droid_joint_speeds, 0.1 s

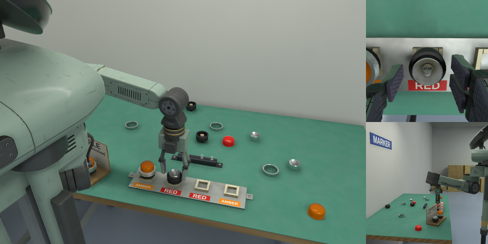R joints -51 104 86 135 78 83 -98, 548 -101 60, 0 0 -100, 26 -97 0, 59. Torso joints 605. Base. Camera -114 -499 716, 74 41 -52, 49 -87 1

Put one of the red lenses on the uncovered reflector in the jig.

[-0.01, 0.02, -0.05, 0.00, -0.05, 0.02, 0.01, 0.51, 0.001, 0.000, 0.000, 0.00]
